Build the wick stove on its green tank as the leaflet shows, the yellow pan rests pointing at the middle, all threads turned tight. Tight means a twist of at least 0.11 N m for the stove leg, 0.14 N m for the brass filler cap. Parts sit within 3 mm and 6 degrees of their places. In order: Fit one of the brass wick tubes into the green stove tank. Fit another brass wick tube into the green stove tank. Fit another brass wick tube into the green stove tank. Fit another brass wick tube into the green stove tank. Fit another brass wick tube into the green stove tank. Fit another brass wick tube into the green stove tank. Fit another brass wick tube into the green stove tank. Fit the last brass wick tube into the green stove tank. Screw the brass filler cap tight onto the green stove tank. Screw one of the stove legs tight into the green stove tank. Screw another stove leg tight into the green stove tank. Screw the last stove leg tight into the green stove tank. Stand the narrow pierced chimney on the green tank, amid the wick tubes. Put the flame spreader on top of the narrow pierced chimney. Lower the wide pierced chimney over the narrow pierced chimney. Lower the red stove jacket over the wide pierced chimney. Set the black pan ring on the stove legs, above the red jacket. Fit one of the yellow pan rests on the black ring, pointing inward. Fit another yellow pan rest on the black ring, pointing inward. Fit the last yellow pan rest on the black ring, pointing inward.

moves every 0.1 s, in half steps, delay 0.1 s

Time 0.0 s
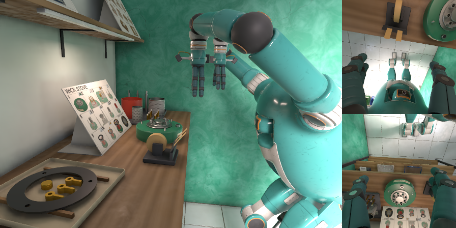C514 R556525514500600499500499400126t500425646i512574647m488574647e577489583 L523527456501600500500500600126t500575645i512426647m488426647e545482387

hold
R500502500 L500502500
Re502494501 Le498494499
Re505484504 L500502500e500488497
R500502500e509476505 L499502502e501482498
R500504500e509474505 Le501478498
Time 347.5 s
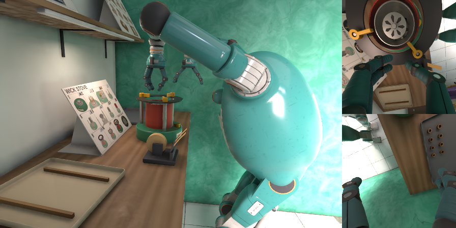C514 R525530583500600500409500542126t500414639i512585640m488584640e594475614 L480531496498600501590502456025t500522645i512479647m488479647e486470421

L447494418500462500500e518500428
L447490418500462500500e518504435
L447490418498464499500e517508442
L444488419500462500500e518508448
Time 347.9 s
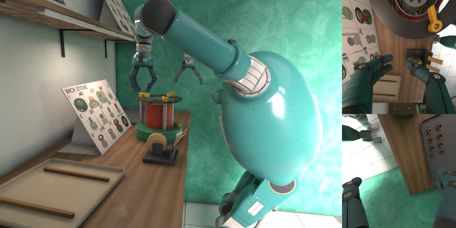C514 R525530583500600500409500542126t500414639i512585640m488584640e594475614 L467529475499600500599501486025t500522645i512479647m488479647e490472403

L445490421501462498500e518510451
L449492422501464498500
L458504434498472499500
L470518454497484500500
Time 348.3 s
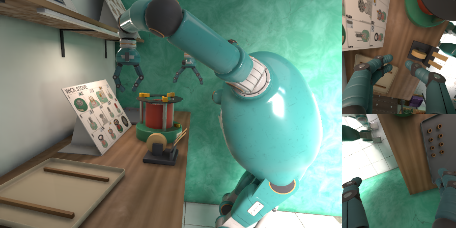C514 R525531583500600500409500542126t500414639i512585640m488584640e594476614 L456527458500600501599500514025t500522645i512479647m488479647e494474393

L481520475499494502500
L492510491
hold
hold
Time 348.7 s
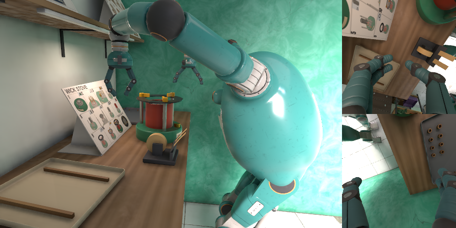C514 R525531583500600500409500542126t500414639i512585640m488584640e594476614 L452531453500600500598500519025t500522645i512479647m488479647e494476391

hold
hold
hold
hold
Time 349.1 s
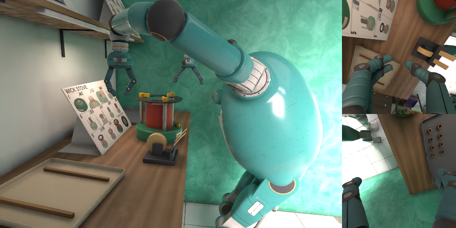C514 R525531583500600500409500542126t500414639i512585640m488584640e594476614 L452530453500600500598500519025t500522645i512479647m488479647e494476391

hold
hold
hold
hold
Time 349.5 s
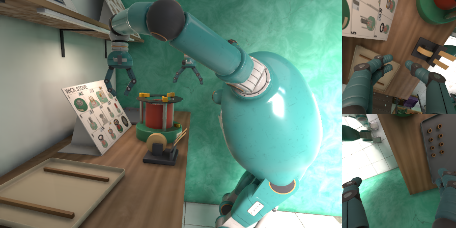C514 R525531583500600500409500542126t500414639i512585640m488584640e594476614 L452530453500600500598500519025t500522645i512479647m488479647e494476391

done
